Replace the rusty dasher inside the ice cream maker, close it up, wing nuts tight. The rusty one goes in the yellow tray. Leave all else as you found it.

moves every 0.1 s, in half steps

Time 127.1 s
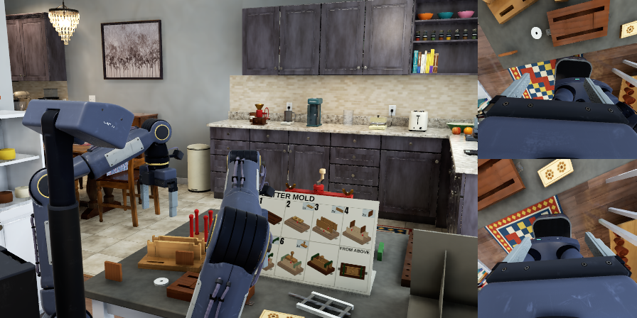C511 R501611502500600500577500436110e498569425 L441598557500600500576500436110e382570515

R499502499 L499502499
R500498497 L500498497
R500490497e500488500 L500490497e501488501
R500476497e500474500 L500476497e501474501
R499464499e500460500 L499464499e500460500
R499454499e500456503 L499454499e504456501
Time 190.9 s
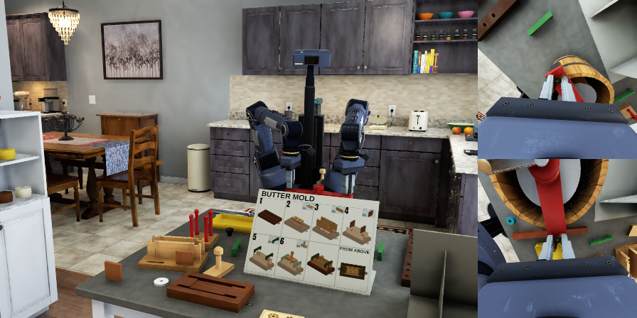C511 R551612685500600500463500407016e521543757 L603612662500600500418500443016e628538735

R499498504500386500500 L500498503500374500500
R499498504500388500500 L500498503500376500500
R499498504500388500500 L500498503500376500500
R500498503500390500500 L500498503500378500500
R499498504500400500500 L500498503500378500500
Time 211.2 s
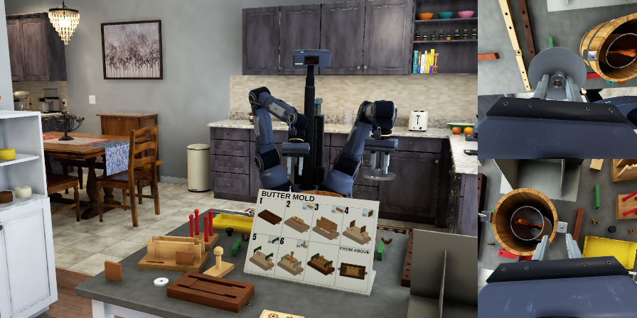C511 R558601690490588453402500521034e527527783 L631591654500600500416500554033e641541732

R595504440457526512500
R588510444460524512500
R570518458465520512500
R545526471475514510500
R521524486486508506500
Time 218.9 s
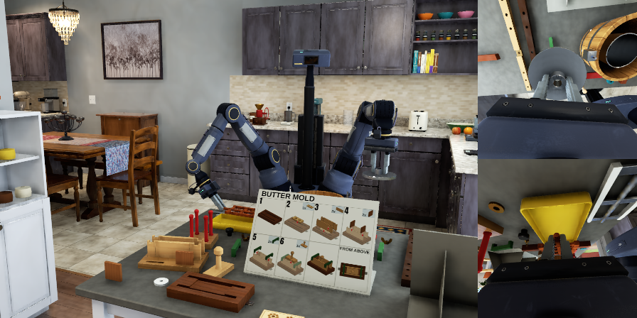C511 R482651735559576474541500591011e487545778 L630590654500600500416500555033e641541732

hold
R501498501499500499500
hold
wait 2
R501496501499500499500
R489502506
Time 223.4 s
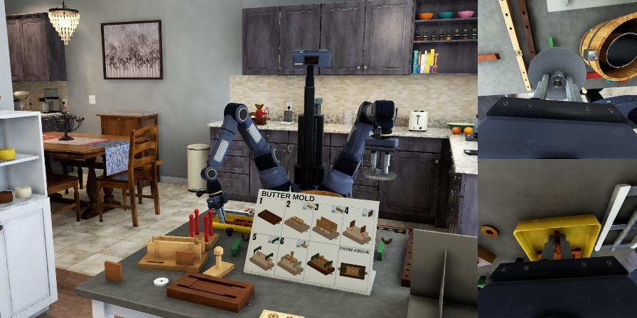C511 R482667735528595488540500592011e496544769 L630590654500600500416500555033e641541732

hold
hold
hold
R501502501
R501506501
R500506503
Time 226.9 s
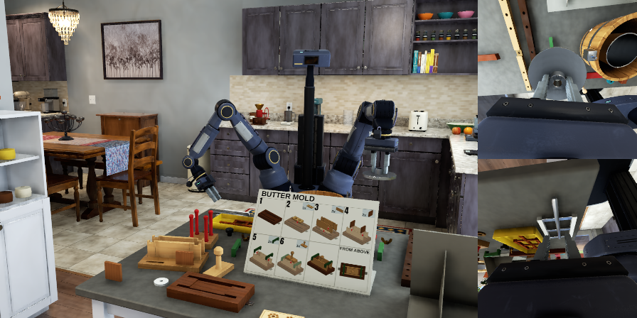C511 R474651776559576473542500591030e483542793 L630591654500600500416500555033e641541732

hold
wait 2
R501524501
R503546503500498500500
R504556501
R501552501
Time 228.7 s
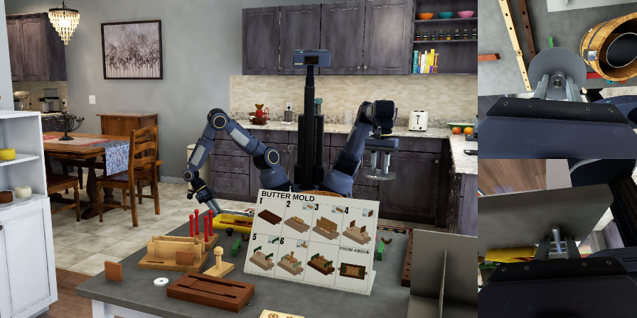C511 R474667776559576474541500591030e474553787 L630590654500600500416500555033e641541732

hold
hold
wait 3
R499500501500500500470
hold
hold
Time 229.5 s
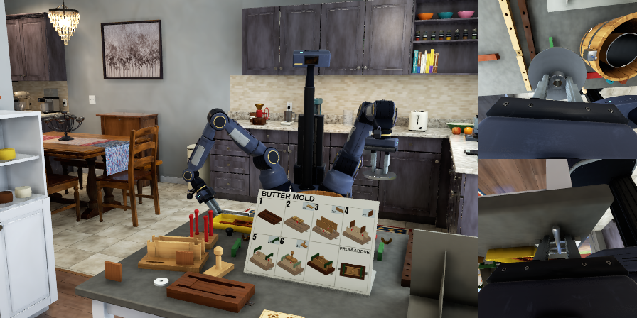C511 R474667776559576474541500591030e474553787 L630590654500600500416500555033e641541732

hold
hold
hold
R503496503
R503472503
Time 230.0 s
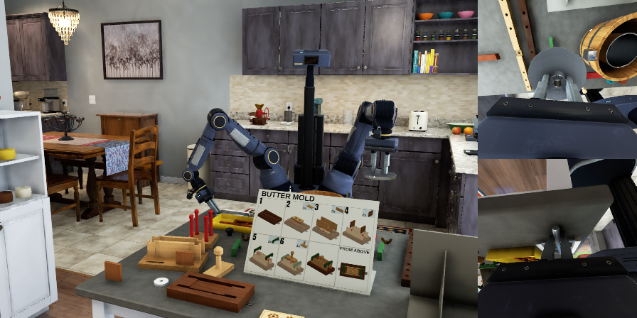C511 R474667776559576474541500591011e474553787 L630591654500600500416500555033e641541732

R503438503500498503500
R500402503502490510500
R499382504507482517500
R499372504508476521500
R499374504508476521500
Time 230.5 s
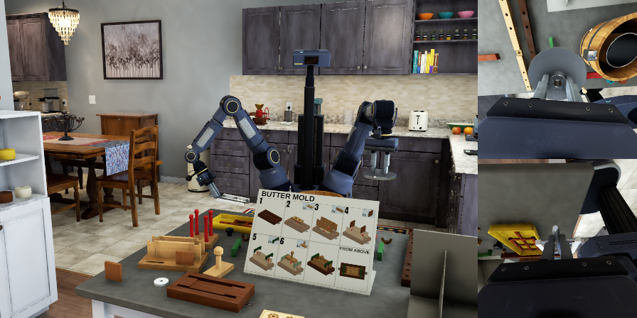C511 R474644776552584483530500595011e492535798 L630590654500600500416500555033e641541732

R497374506505476521500
R496370504504476522500
R497370506504476522500
R497370503503476524500
R503374497501474523500
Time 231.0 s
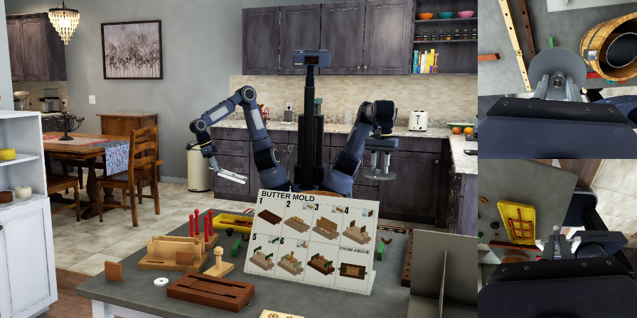C511 R472612777536593497509500600011e509526824 L630590654500600500416500555033e641541732

R508372491501472525500
R520380481500470527500
R532384467497468530500
R548398452496466531500
R562412440493466532500
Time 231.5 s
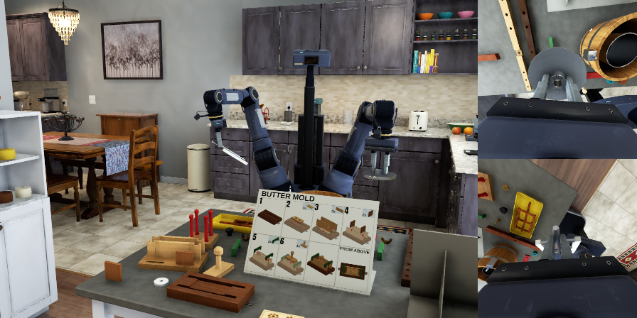C511 R478582771510599502482499598011e512529837 L630590654500600500416500555033e641541732

R576432428492468530500
R584450419489470527500
R586472416489472525500
R590484412489472525500
R593492412488472522500
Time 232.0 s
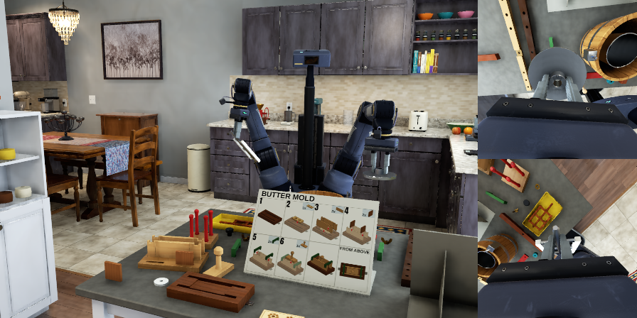C511 R498571750485599493458500591011e508528831 L630591654500600500416500555033e641541732

R594496410487474521500
R595498413488476519500
R595498413487476518500
R594496410485474519500
R590496412484476518500
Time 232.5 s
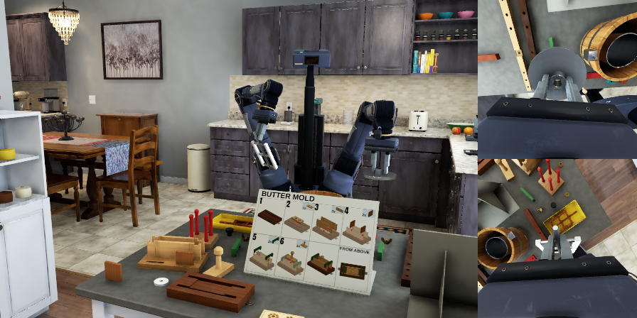C511 R522570727470593477439500579011e508526811 L630591654500600500416500555033e641541732

R594496410482476516500
R593496412482476516500
R594494410482474516500
R596494409481474515500
R593494412479476514500
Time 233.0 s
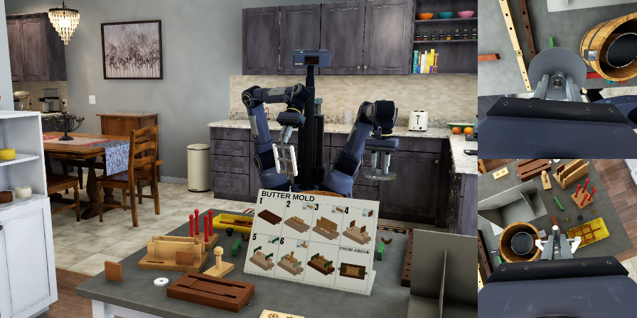C511 R547569703464583457423500564011e518527789 L630591654500600500416500555033e641541732

R593496412479476514500
R596494409478474515500
R593494409478474512500
R582494421479478511500
R563494439485484508500
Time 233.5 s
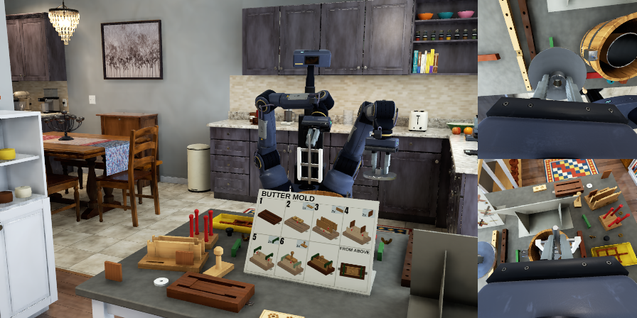C511 R571568680467569436411500546011e534531772 L631591654500600500416500555033e641541732

R542494460489488506500
R523494475492492503500
R507496490
R500496497
hold
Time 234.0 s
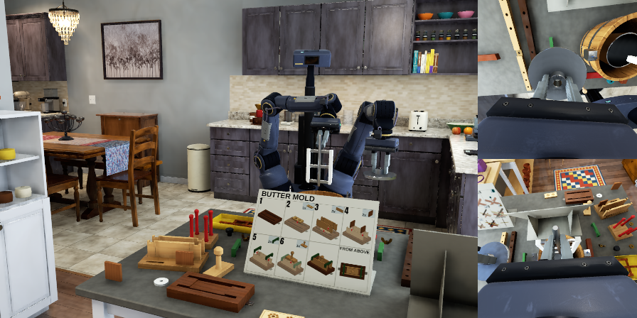C511 R578568673469565430409500541011e539534768 L630591654499600500416500555033e641541732

hold
hold
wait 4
R496498504
hold
hold
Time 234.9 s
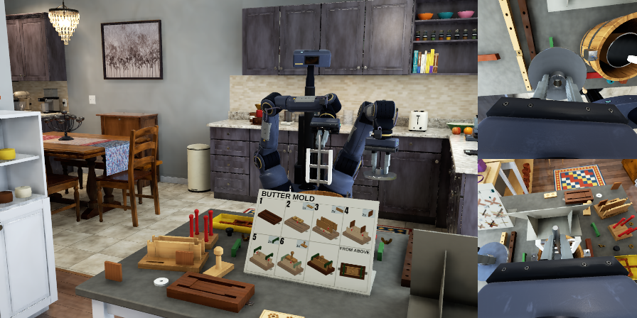C511 R577568674469565430409500541011e539534768 L630591654499600500416500555033e641541732

hold
R497524503
R497550503
R497572503
R499570504
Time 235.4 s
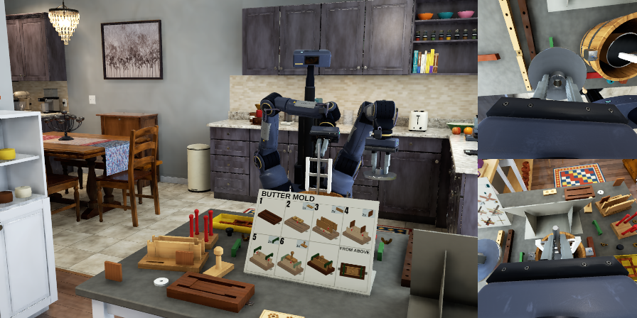C511 R577579673469565430409500541011e538534768 L630591654499600500416500555033e641541732

R499562504
R499542504
R497530503
R497522503
R497512503
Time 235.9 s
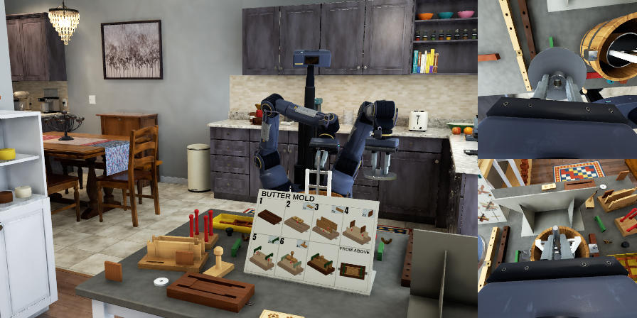C511 R577589674469565430409500541011e539535766 L630591654499600500416500555033e641541732

hold
hold
R500524503e498508487
R500554503
R497578503
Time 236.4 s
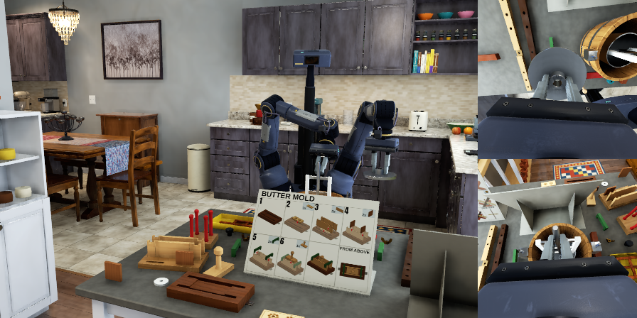C511 R577596673469565430409500541011e538536764 L630591654499600500416500555033e641541732

R499580504
R499580504
R499584504
R499574501
R500566503
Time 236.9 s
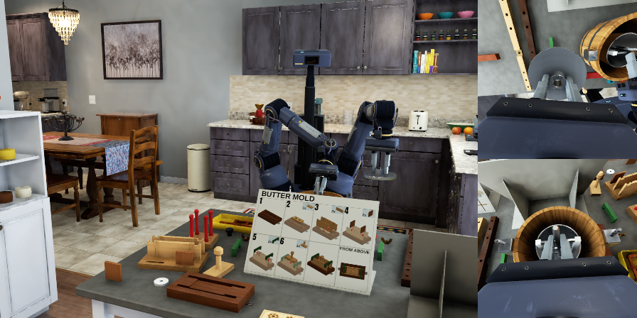C511 R577617673469565430409500541011e542540759 L630591654499600500416500555033e641541732

R499546504
R499528504
R497516503
R497514503
hold
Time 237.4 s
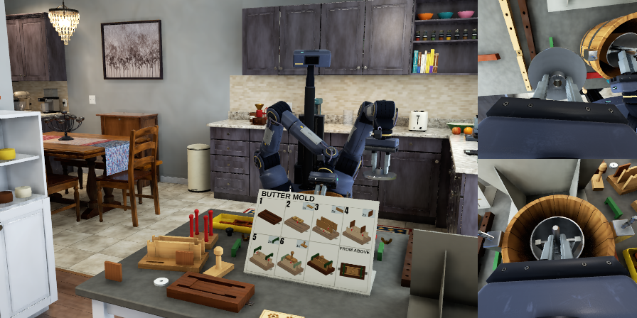C511 R577624674469565430409500541011e545543756 L630591654499600500416500555033e641541732

hold
hold
R499500501500500500523
hold
hold
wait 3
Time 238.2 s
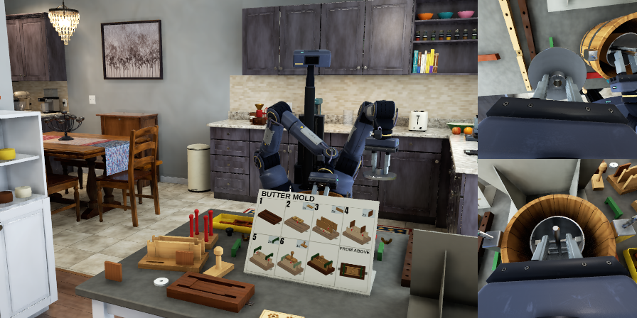C511 R577624673469565430409500541034e545543756 L630591654499600500416500555033e641541732

R499482504
R499452504e483488509
R493422505504496498500e461478522
R478404507514490494500
R451410512525482490500
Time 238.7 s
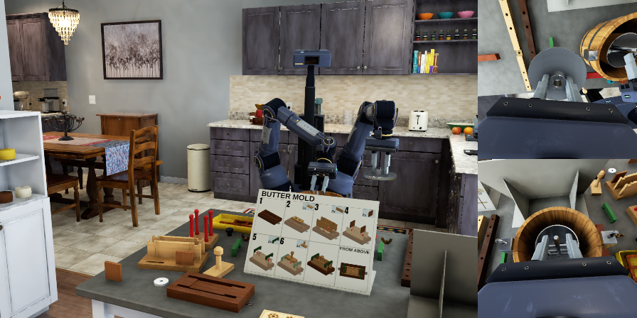C511 R576611674472568432407500538034e538539761 L631591654499600500416499555033e641541732

R422432521535476488500
R398460527540472488500 L485498508
R390480530543472488500 L463500515500498500500
R384490530541472491500 L433502526500494500500
R383498532538474494500 L410506534500492500500
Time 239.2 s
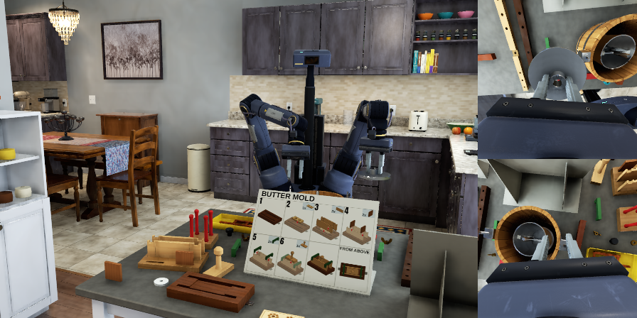C511 R554601679491587452402500518034e512536771 L626591656499600500416499554033e639540734

R383504532538476497500e432522506 L394508540500492500500
R383508534542474498500 L390508541500492500500
R384514533544472499500 L390508541500490500500
R384520533543472501500 L386512543500490500500
R405528528533478503500 L390516541500490500500
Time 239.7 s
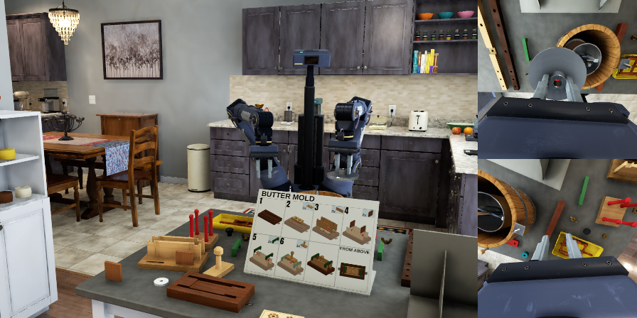C511 R522604688501599488400501493034e498542770 L596594667500600500411500546033e630536738

R432536522524484503500 L392522540500490503500
R465530512513492504500 L414528533
R486516506506496503500 L445536523500496500500
L475532513500498500500
hold
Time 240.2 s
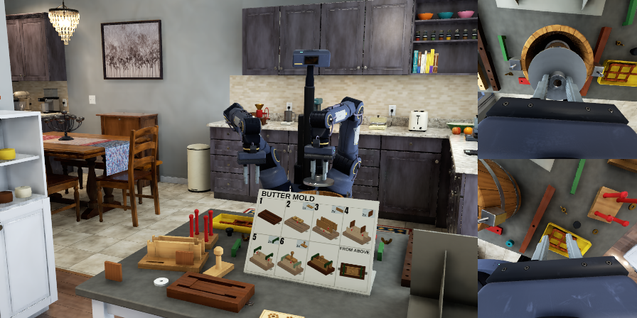C511 R512609691501600500401501485034e495546768 L577602673500600500409500541033e622537738

L500502503
hold
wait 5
R501498501
R503498500 L504498501
hold
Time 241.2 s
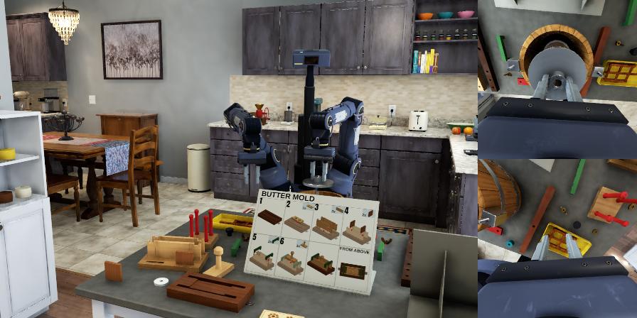C511 R512609691500600500401500485034e496546767 L577602673500600500409500541033e622537738

R503500500
hold
hold
L500512503
L502528504
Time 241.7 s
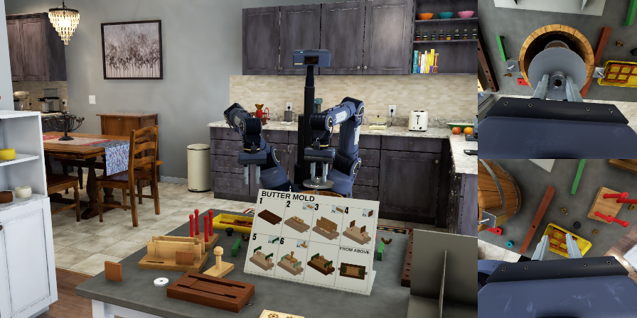C511 R513610690500600500401500485034e496546767 L577603673499600500409500541033e622537738

L502538504
L502536504
L500530503
L501524501
L501524501
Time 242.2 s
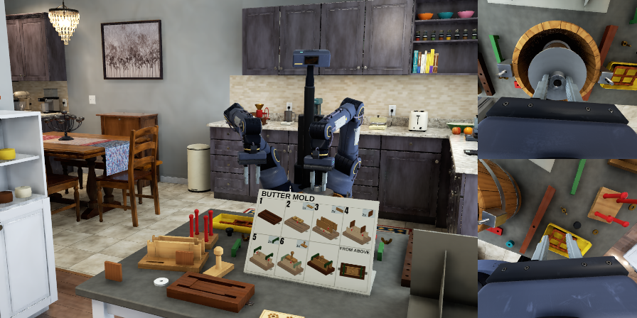C511 R513610690500600500401500485034e496546767 L577613674500600500409500541033e622538736

L503528503
L503530503
L501532501
L501526501
L501520501
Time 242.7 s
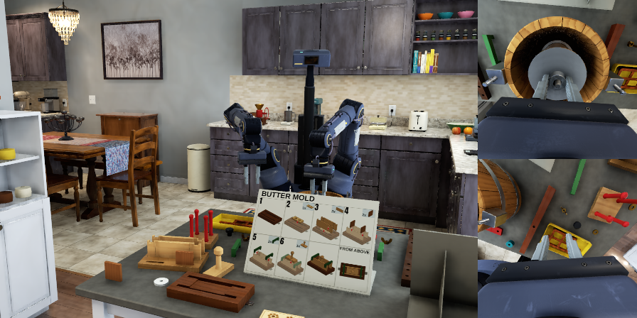C511 R512610690500600500401500485034e496546767 L577620674500600500409500541033e622539735

L501516501
L500514503
L500510503
hold
hold
R501498501 L501498501
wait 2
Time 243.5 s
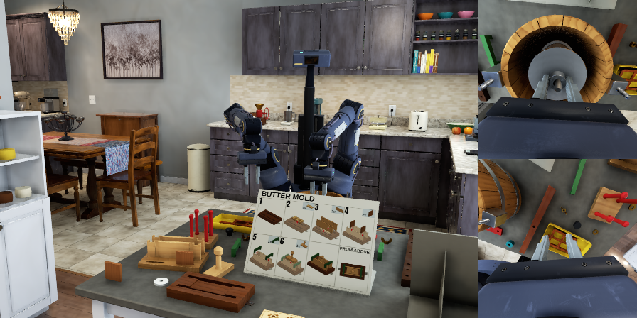C511 R513609690500600500401500485034e496546767 L577623673500600500409500541033e621540734

hold
L500498503500500500523
hold
hold
hold
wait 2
